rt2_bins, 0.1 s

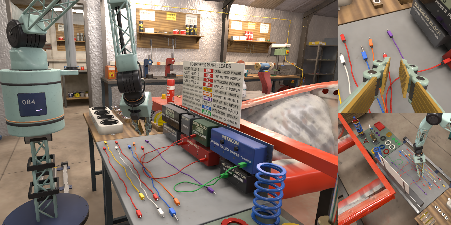R 454 491 133, -54 35 -77, 53 85 1, 22. Camera 1513 123 483, -88 42 -23, 42 91 1

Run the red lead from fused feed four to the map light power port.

0 118 130 117 127 127 141 223
